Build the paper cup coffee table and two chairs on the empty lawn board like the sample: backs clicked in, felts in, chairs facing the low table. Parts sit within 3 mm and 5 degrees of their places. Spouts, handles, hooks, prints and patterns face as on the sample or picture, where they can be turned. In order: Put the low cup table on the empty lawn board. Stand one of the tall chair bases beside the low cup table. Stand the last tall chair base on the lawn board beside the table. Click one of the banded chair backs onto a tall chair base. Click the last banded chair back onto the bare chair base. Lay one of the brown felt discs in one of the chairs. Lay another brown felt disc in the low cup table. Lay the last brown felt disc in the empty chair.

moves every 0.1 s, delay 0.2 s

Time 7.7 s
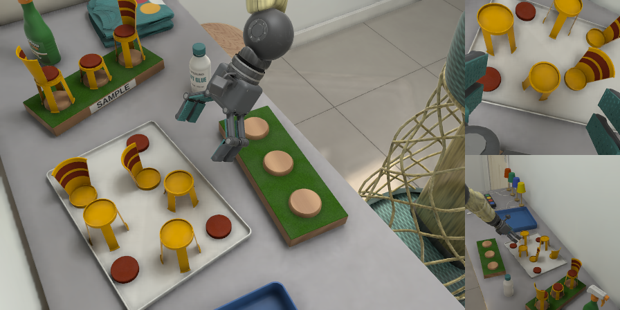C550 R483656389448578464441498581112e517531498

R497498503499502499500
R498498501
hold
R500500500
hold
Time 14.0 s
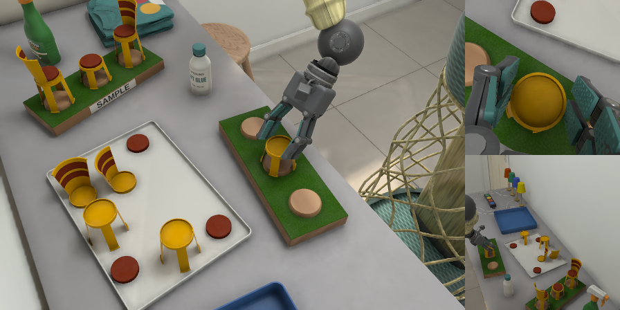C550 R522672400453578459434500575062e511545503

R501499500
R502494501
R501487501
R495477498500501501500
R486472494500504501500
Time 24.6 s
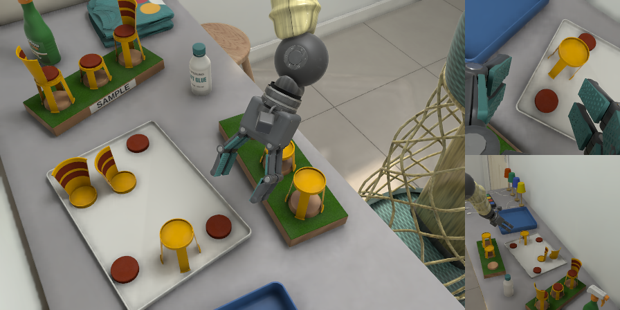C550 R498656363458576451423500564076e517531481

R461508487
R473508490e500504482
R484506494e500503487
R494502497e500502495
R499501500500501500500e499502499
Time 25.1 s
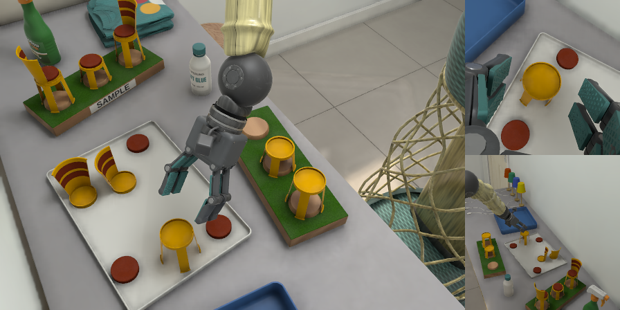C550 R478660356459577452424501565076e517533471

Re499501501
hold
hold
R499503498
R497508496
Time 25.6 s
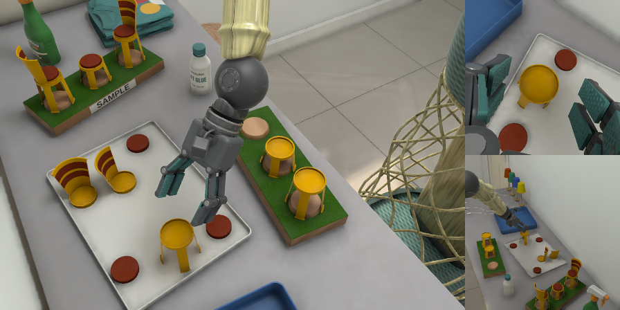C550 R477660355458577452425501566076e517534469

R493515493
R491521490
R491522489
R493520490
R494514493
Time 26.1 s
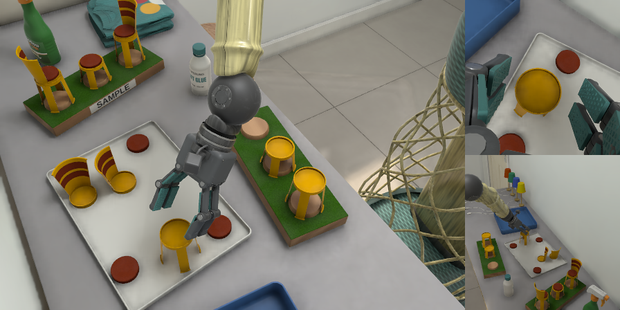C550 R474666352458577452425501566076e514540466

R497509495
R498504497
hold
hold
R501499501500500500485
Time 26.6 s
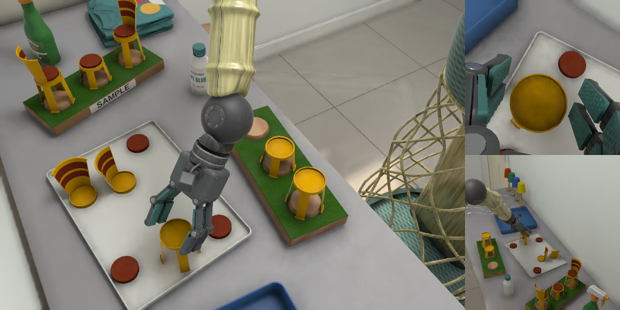C550 R471674349458577452425500566076e512547462

hold
hold
hold
R500499499
R500495499
R500489500501500500497
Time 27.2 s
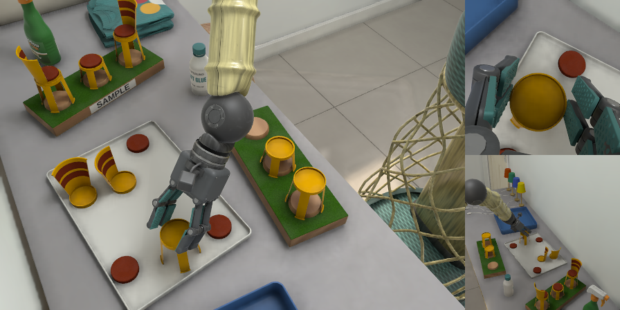C550 R471673349458577452425500566062e512546462

R501481500501500500496
R501475500500500501509
R500479500
R499486500500500500500
R500494500
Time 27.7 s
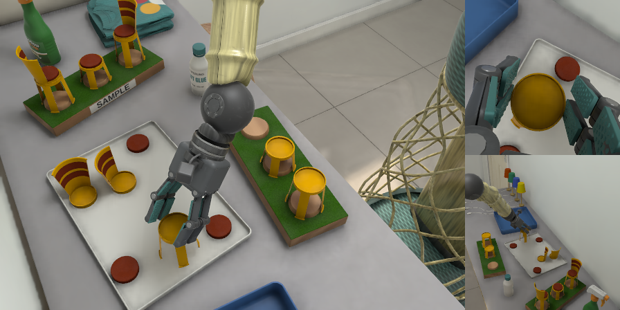C550 R471666349458577452425500566060e515540462

hold
hold
R500499499
R500499500
R502498505500501500500
R506496511500503500500
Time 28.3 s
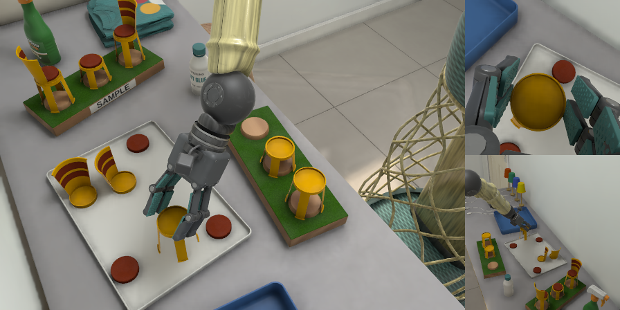C550 R471662349458577452425500566061e517536462

R511494521500506500500
R515492531500509500500
R519491540500511500500
R521490544500512500500e504487532
R522491545501512500500e506487530
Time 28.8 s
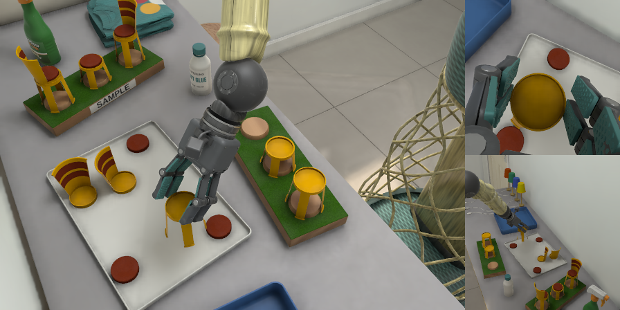C550 R476660358454577456431500572061e516534471

R523493545501513500500e505489529
R523494545501513499500e505490528
R522496546500513499500e506491527
R522497547500513500500e506493526
R523498547501513500500e505495525
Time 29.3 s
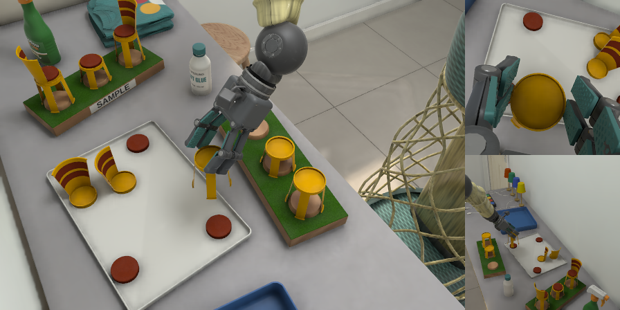C550 R488655382445577467449500586061e518529488

R523499546501513500500e505496524
R522502545501513500500
R520502542501512500500
R518503536501510500500
R513503526501507499500
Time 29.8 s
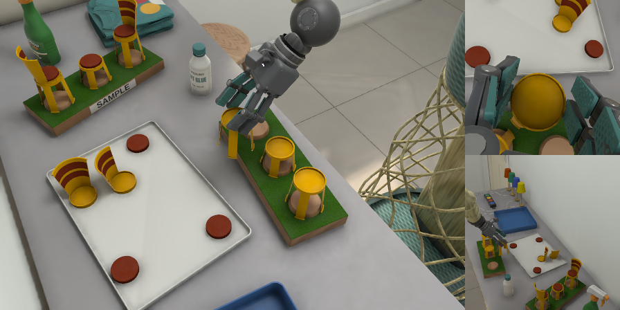C550 R500654407439577481471501596061e521527503

R508502516501505499500
R504501507
R501500502
hold
hold
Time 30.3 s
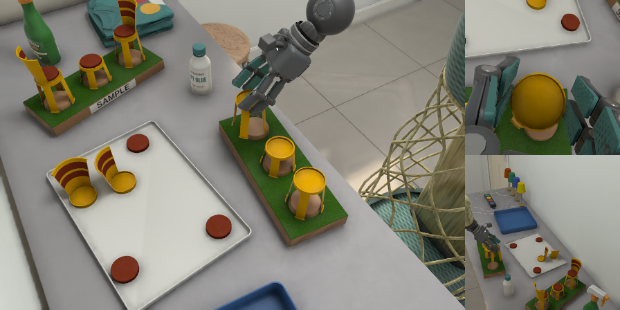C550 R506655420438577488482500598061e522527510

R502501503
R505504508500501500500
R508507515500502501500
R510510520
R507511515499501500500
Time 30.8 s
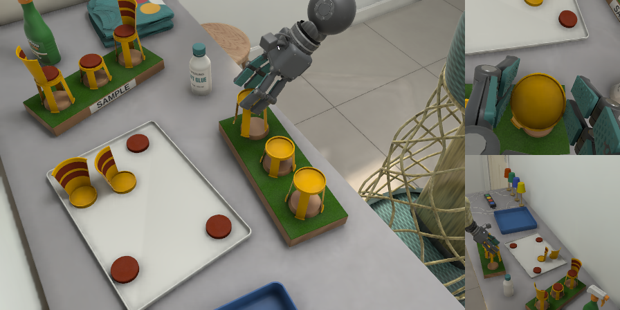C550 R507656421438577489483500599061e522527511

R504511507
R501512501
R500511499
R500509499
R501507500500500500515
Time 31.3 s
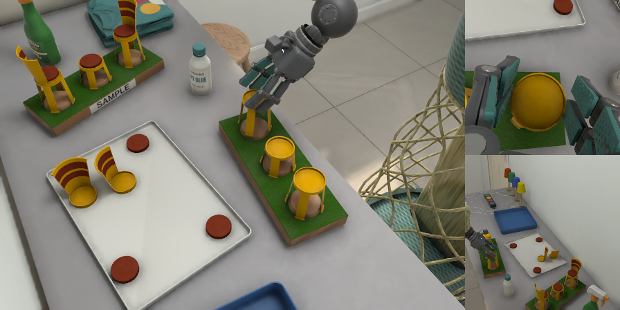C550 R510663427437577489484501599061e519533514

hold
hold
hold
hold
R502494500
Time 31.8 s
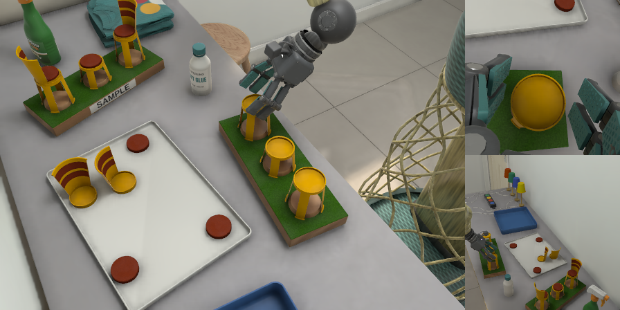C550 R510665427437577489484501599076e517535513

R502488500
R497479497500499499500e513480507
R488475494501497497460e518476512
R472482488500496494460e515483513
R459494484500494491463
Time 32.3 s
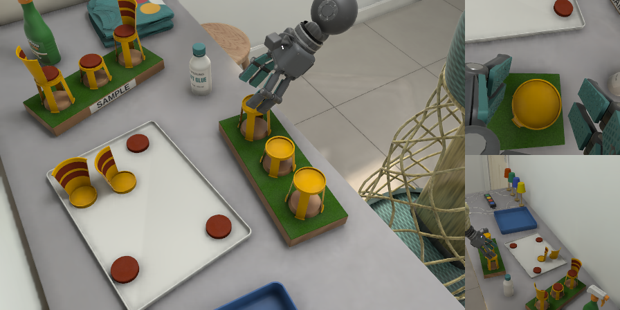C550 R509659427438578489483501599075e520531515

R451499482500493490500
R450500481500493490500
R452500481500493490500
R453501481501493490500
R452503482501494490500
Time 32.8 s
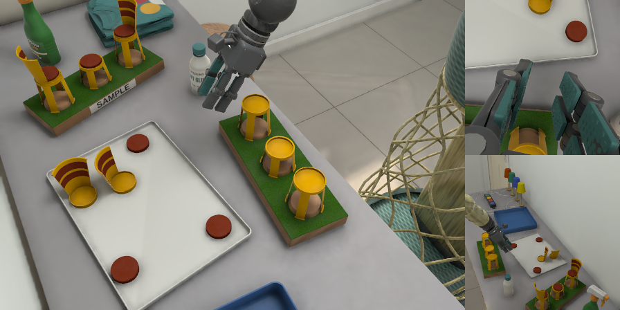C550 R485656418454587483472504596034e525525516

R451504482501493491500e483523491
R451505482501493491500e477536496
R452506483501493490500
R453507482502493491500
R453508482502493491500
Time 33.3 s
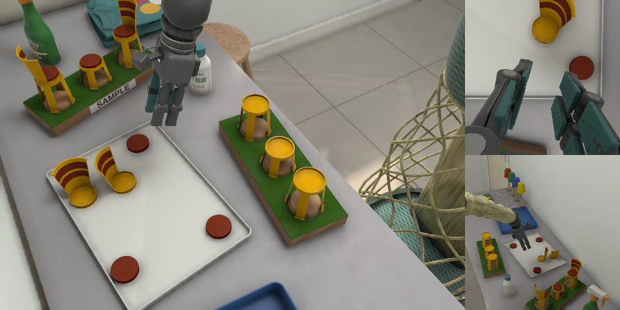C550 R461657409471594481463507593034e517534509

R453509481502493491500
R453510482502493491500
R453511482503493492500
R454511483503493492500
R458511483503494493500
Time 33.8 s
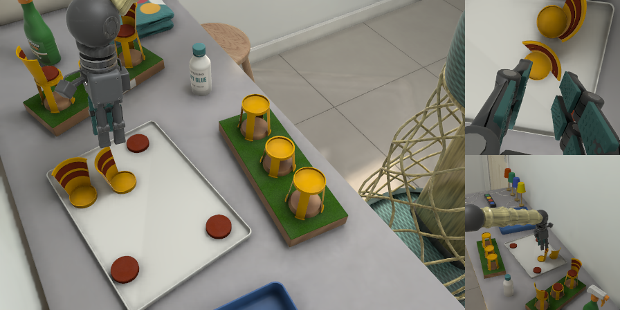C550 R432662399494598483452512587034e505558498

R463510485503495494500
R474508489502496496500
R484505493501498498500
R493501497501499500500
hold
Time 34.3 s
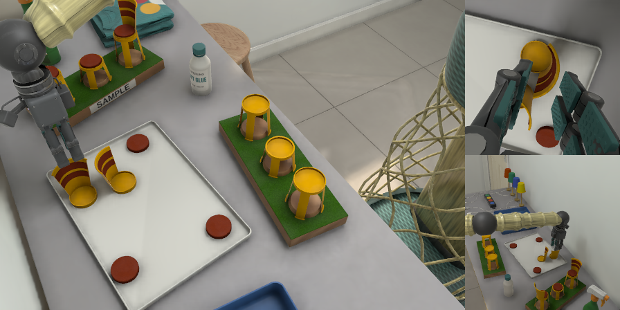C550 R413668392508599487446515583034e501581472

hold
hold
hold
R500506501
R501514501500499500500
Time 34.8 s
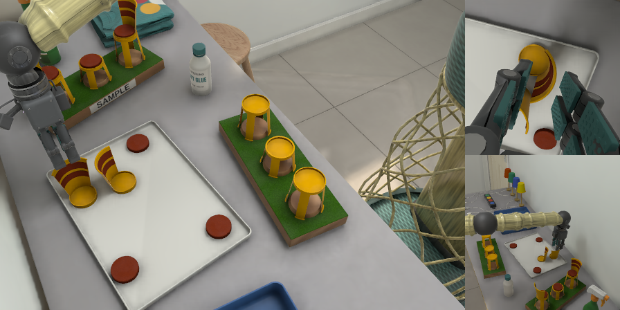C550 R412668391508599488445515582034e501584468

R502528499
R502537496
R504541495
R504536495
R503526496
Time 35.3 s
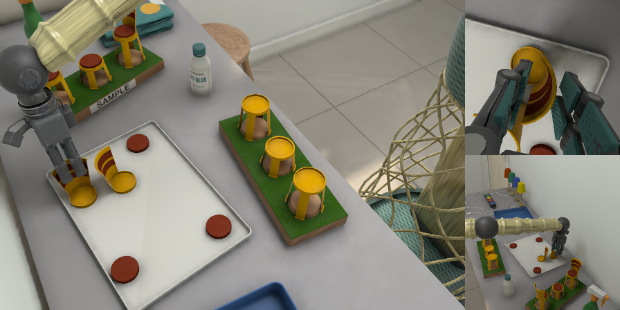C550 R412679391509599488445515582034e500591467

R502516498
R501507499
hold
hold
R501499500500500500478
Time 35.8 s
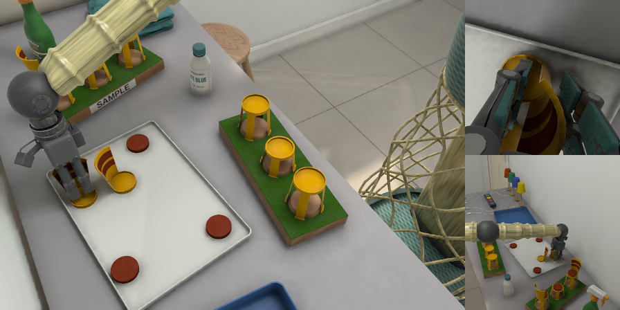C550 R413691389508599488445515582034e501598464

hold
hold
hold
hold
R500495500
R500489500
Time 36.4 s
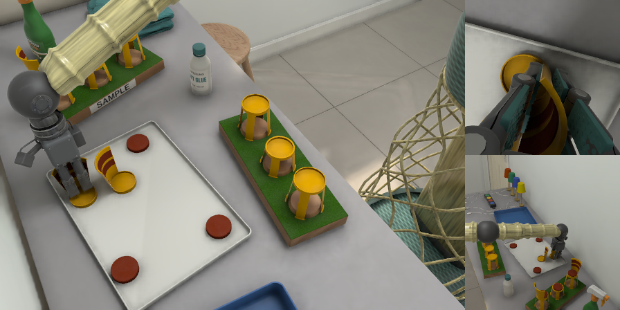C550 R413691389508599488444515582014e501598464

R501480499
R501475499
R500477500e500484502
R500486500e501488499
R500493499e500495498
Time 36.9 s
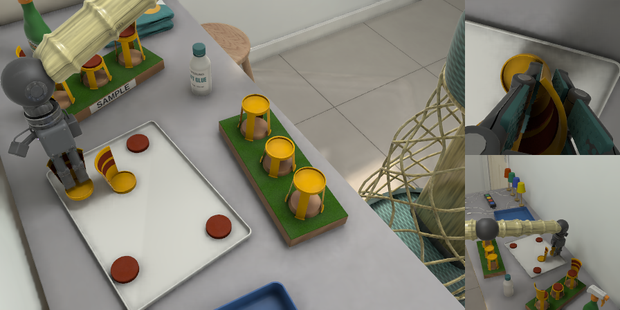C550 R413683390508599488445515582014e500593466

hold
hold
hold
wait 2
R501499499
hold
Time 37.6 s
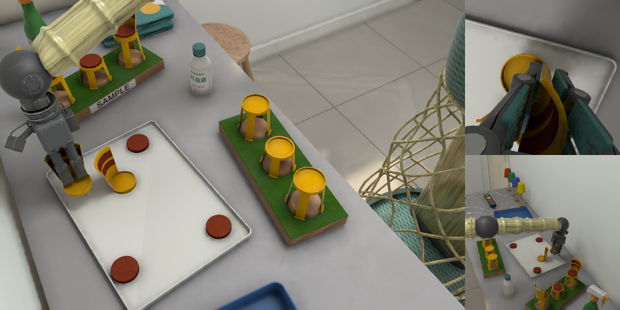C550 R413680389508599488445515582014e501590466

hold
hold
R501493499500497500500
R501484499500493500500
R502470498500487500500
R504457497500482500500
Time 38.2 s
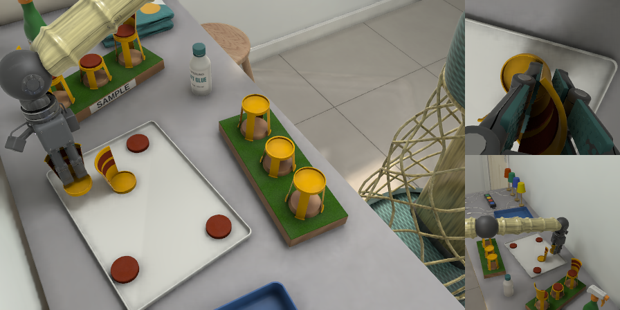C550 R413679389509599488443515581014e501590466

R509447493500476500500
R516443489500471500500
R526447483500468500500
R535455477500467500500
R543465472500468499500
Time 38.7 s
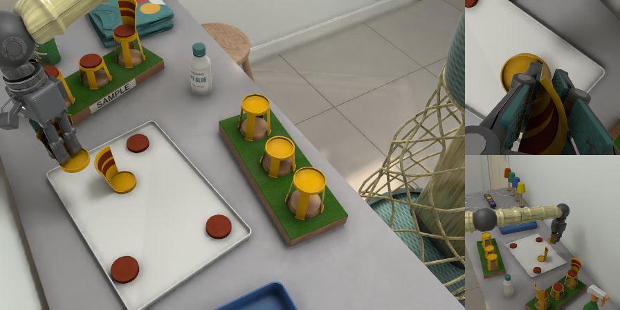C550 R417656386512599492417515554014e502578466

R548474468500469499500
R550481467500470499500e507478492
R552483467500471499500
R554484469500472499500
R555485472500471499500
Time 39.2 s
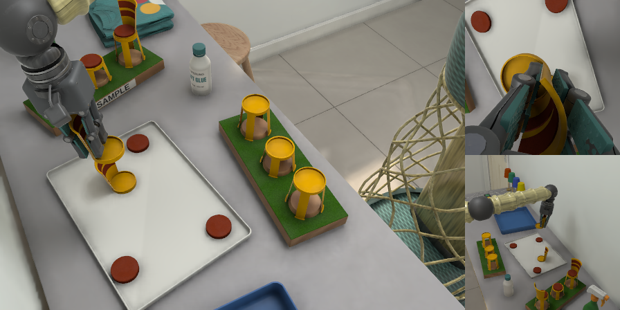C550 R440638371514599500401514498014e505564465

R557485480500470500500
R560486489500470500500
R561486500500471499500
R561488509500471498500
R560490516500471499500
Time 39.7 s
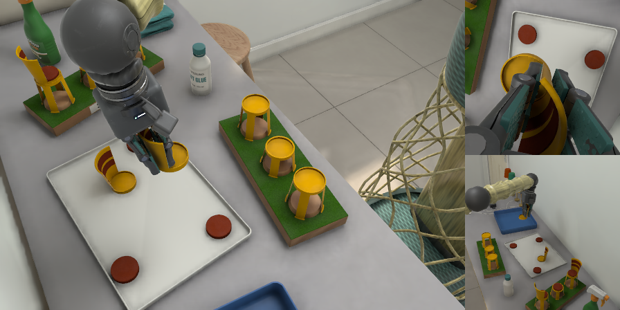C550 R467631359512599508414514450014e509553464

R558491521500471499500
R558492523500471499500
R558496523500471498500
R553507521501469498500
R547520519501467499500
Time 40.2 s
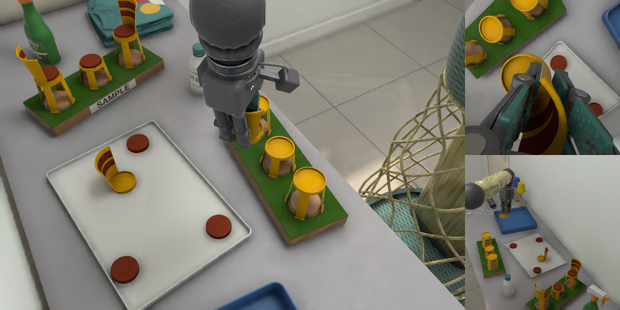C550 R499625366506599513454514413014e510544477

R536536515500467499500
R525548511500468499500
R514552507501472499500
R507547503500478499500
R504534501500485499500
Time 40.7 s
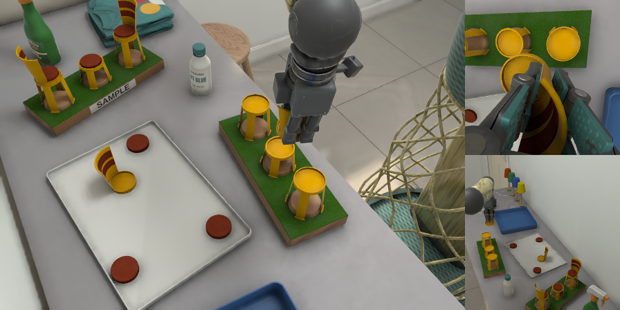C550 R524635375497599514512514402014e508549482

R502520501500491499500
R501508501500496500500
hold
hold
R500500499
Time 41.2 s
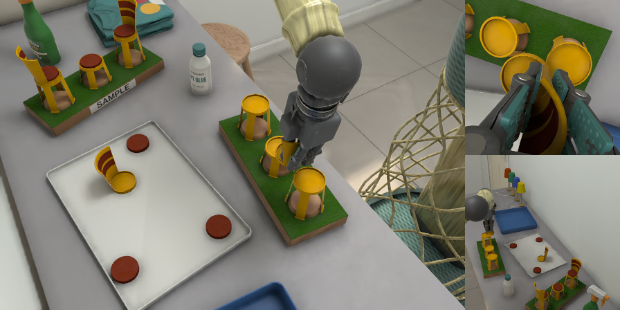C550 R527654377494599514542515411014e505557479

hold
hold
R505502496
R511504492
R519508485
R524512481500500501500
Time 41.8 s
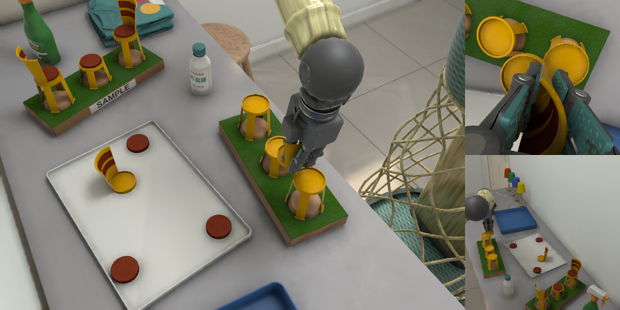C550 R529655376494599514542515410014e505557478

R518513485
R509513493
R503510499
R501508500
R500506499
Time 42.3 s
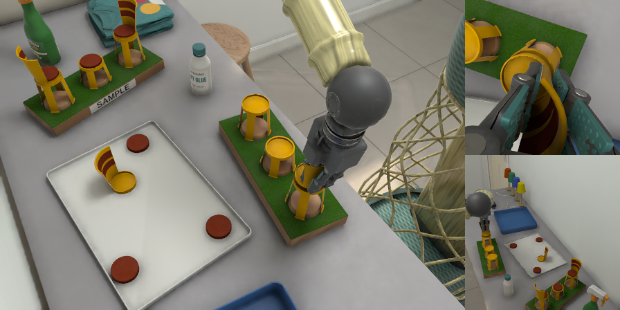C550 R537661369493599514542516410014e506559467

R501507499
R501508500
R500510501
R500509500
R500510500
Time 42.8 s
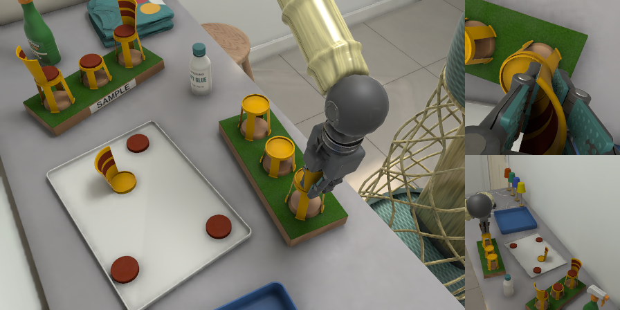C550 R537665369493599514542515410014e506561466

hold
R500509500
R500504500
R500498501
R500494501
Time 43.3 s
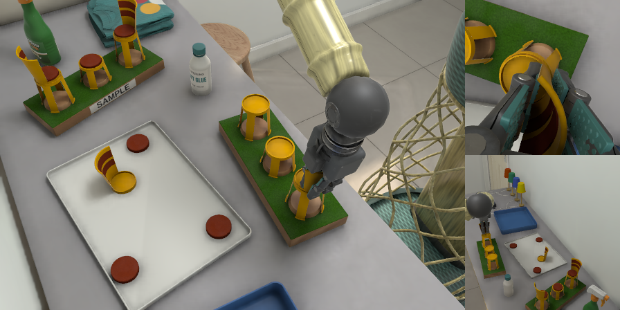C550 R537665369492599514542516411014e506562465

R500492500
hold
hold
hold
hold
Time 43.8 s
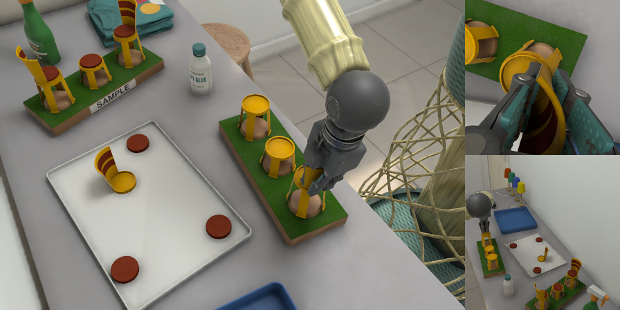C550 R537663369493599514542515410014e506560467

hold
R501502500
R501505500501500501500
R501505500
R500504499500500501520
hold
